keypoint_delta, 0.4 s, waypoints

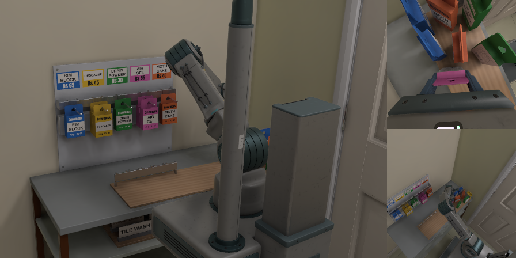R 167 734 1820, 26 97 4, 15 0 -99, 63. Base. Camera 818, 1 34 94, 100 -3 0

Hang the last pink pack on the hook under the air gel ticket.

R454452472467500507519500534 B500500500
